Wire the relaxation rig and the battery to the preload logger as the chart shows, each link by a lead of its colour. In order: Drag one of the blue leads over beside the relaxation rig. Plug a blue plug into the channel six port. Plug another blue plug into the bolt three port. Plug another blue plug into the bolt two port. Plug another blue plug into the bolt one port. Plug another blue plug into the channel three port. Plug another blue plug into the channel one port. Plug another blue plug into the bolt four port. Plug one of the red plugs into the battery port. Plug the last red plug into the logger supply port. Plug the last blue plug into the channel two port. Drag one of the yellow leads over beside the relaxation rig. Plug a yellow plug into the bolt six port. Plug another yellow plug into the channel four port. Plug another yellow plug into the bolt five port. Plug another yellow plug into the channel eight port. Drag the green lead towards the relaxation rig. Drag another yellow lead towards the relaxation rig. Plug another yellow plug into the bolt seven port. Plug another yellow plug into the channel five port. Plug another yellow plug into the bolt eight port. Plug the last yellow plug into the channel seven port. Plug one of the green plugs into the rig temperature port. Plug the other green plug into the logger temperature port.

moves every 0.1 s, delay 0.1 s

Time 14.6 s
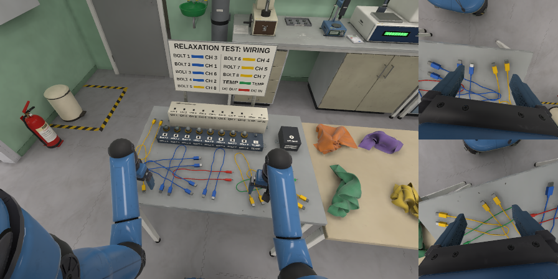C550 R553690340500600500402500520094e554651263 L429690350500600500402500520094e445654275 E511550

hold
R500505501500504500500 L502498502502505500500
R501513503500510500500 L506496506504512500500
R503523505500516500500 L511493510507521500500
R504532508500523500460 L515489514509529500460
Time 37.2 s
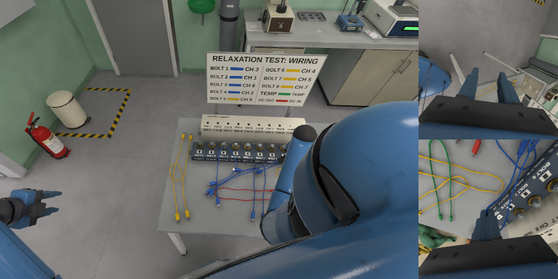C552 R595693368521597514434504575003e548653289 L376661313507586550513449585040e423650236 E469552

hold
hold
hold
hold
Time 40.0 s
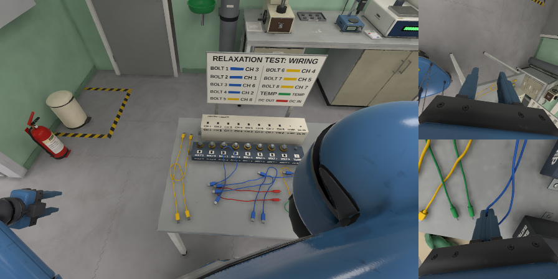C552 R643715362510600500465504593003e581635310 L376661313507586550513449585040e423650237 E469552

R490464500510500503500
R486454499512499504500
R483450499514499505500
R481451500514499506500
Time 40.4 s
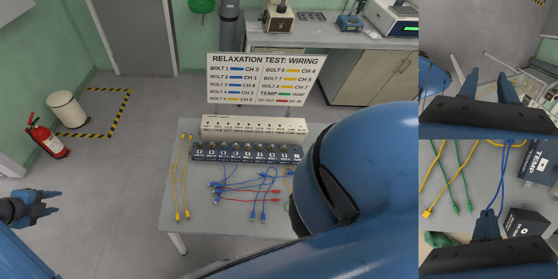C552 R638698362505599516464487592003e575642302 L376661313506586550513449585040e424650237 E469552

R480453500514499506500
R478453500514499506500
R475454500514499506500
R474454499514499506500
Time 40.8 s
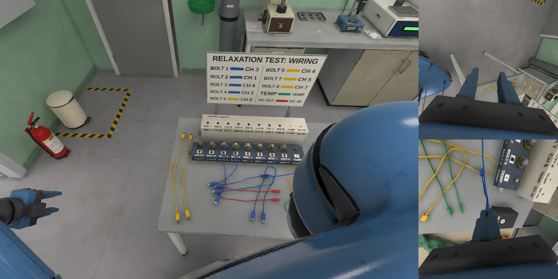C552 R629677362497593537465464587003e570646295 L376661313506586550513449585040e423650237 E469552

R473454499515499506500
R472455499515499506500
R471455500514499506500
R471456500514499506500
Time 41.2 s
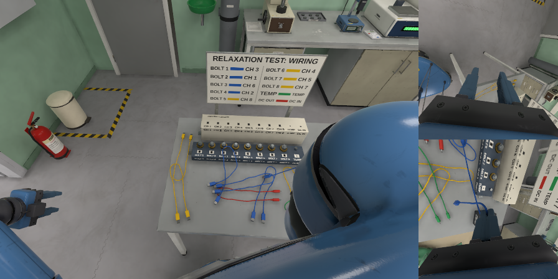C552 R617657362490582556468444576003e567649290 L376661313507586550513449585040e424650237 E469552

R471456501515499506500
R471456501515499506500
R471455500514499505500
R472457500514499505500
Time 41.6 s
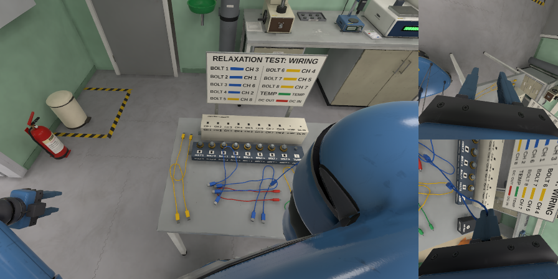C552 R604638362483567572472427562003e564651287 L376661313506586550513449585040e424650237 E469552

R477466500512499505500
R483475500508499504500
R491487500504500502500
R498496501502500501500
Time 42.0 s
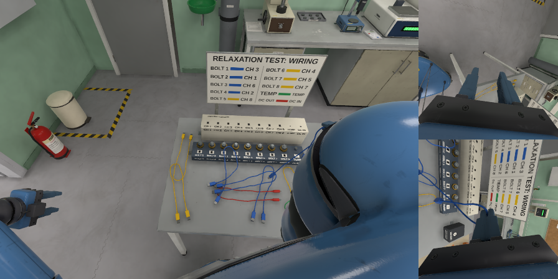C552 R595624362479555581476417550003e562651285 L376661313507586550513449585040e424650237 E469552

hold
hold
hold
hold
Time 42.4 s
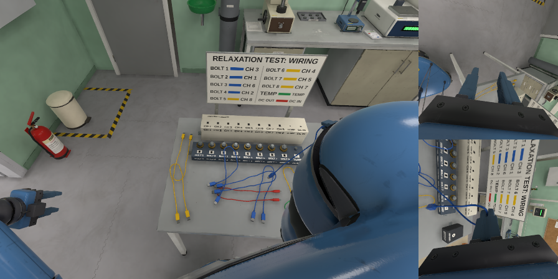C552 R594624362479554582476416549003e562651285 L376661313507586550513449585040e424650237 E469552

hold
hold
hold
hold
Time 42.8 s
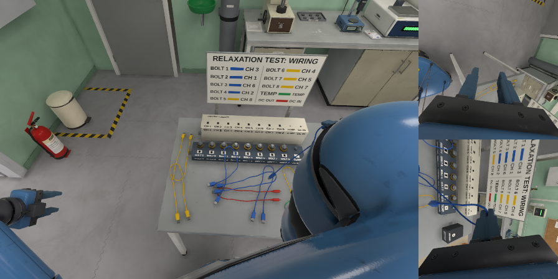C552 R595624362479554582476416549003e562651285 L376661313507586550513449585040e424650237 E469552

hold
hold
hold
hold
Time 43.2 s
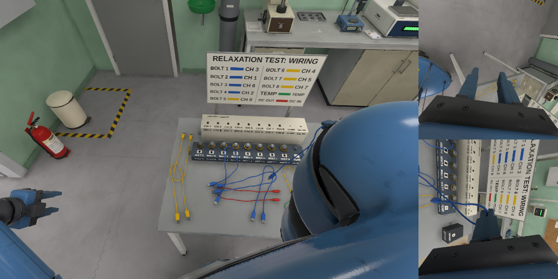C552 R595624362479554582476416549003e562651285 L376661313507586550513449585040e424650237 E469552

hold
hold
hold
hold
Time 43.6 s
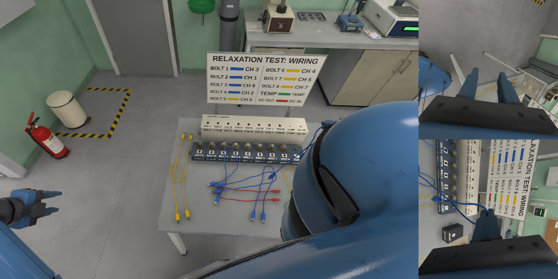C552 R595624362479554582476416549003e562651285 L376661313507586550513449585040e424650237 E469552

hold
hold
R492504500501499502500
R482510500502498504500
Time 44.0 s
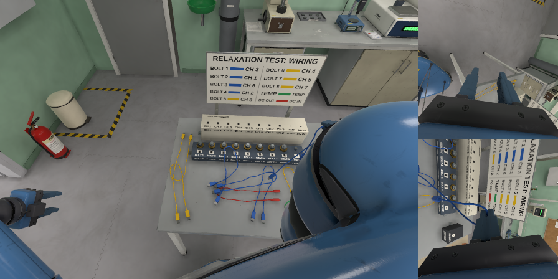C552 R594624362479554582476416549003e562651285 L376661313507586550513449585040e424650237 E469552

R471515501502496506500
R463517502503494507500
R459517502504494508500
R458515502504494509500
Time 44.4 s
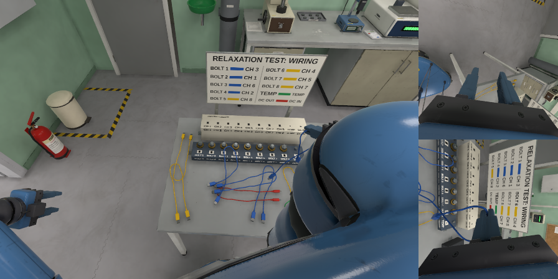C552 R581631363468548582481412544003e552654280 L376661313506586550513449585040e424650237 E469552

R457510503503494509500
R457506504503494509500
R457504504504494509500
R456501504504495509500
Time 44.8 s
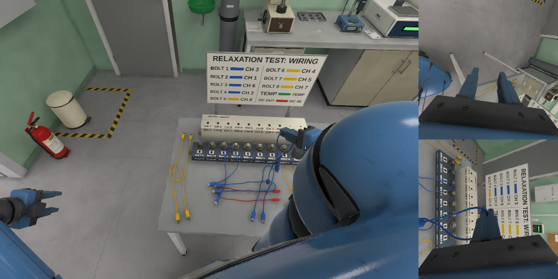C552 R561635365455538581490408538003e540655271 L376661313506586550513449585040e424650237 E469552

R456498505504495508500
R458496505504494508500
R467496504503495507500
R481498502
